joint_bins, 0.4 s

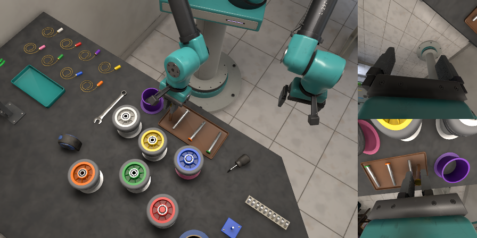R joints -23 51 96 -52 40 82, 711 -22 111, 28 -11 -95, -33 -94 1, 18. L joints 3 32 93 -24 57 11, 642 374 198, 0 0 -100, 0 -100 0, 94. Camera 1170 122 1032, -41 -10 -91, -26 97 1

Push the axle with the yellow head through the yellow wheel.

129 114 121 99 118 107 44 128 128 128 128 128 128 255
